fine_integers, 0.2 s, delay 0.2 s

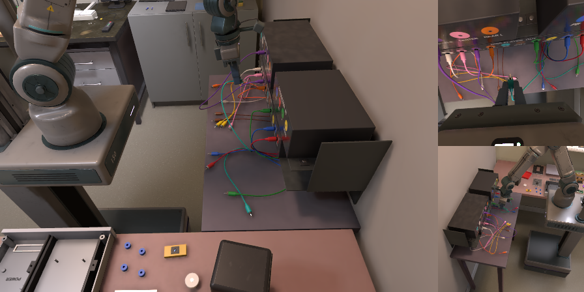R 503 191 994, 18 0 -98, -3 -100 0, 11. Base. Camera 476 -540 1427, -4 71 -70, 100 1 -4
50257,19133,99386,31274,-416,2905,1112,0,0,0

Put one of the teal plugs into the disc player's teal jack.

51003,19411,94668,31321,368,3042,0,22,0,-7
